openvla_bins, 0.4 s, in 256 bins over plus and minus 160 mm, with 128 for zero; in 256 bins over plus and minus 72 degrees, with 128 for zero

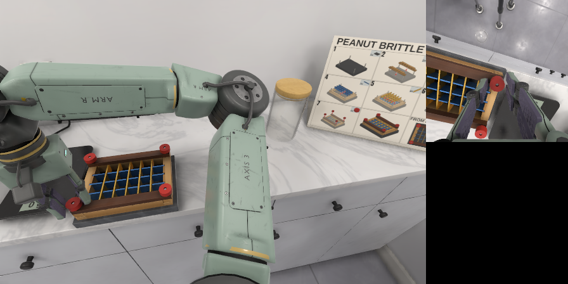R -290 120 408, 0 73 68, -89 31 -34, 35. Base. Head 9 43. Camera 449, 0 -73 -68

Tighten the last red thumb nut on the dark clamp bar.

128 128 128 128 73 77 73 128 128 128 128 128
